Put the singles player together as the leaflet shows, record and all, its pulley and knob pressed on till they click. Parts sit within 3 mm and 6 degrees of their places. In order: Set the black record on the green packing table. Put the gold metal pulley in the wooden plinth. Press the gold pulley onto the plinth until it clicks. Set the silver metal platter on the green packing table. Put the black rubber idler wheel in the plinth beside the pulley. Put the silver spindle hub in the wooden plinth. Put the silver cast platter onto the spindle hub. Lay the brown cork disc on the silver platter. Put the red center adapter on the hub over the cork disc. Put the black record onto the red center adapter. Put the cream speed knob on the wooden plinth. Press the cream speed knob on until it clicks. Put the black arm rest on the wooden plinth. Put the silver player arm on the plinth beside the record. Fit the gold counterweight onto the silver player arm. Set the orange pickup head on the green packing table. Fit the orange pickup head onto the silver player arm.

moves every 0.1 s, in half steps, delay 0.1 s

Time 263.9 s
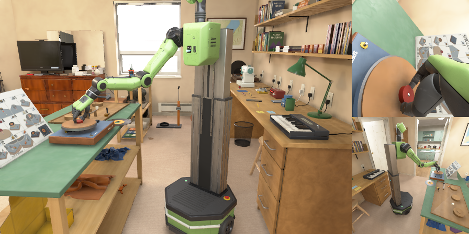C515 R371590564465591521451501413019t515523624i515570625m507544567r490541559e450543626

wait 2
Rt501504500i501496500
Rt500501500i500499500
Rt500499500i500501500
Rt500498500i500502500
Rt500497500i500503500
Rt500496500i500504500
Rt500495500i500506500m500500503r500499503
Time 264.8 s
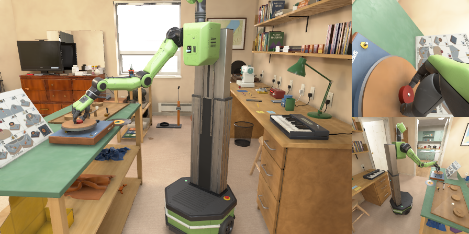C515 R371590564465591521450501413022t515521624i515572625m507544567r490541559e450543626

Ri500505500m500500505r500499505
Ri500504500m500500506r500499505
Rr500500504
R502498500i501502500m499500503
R504486498
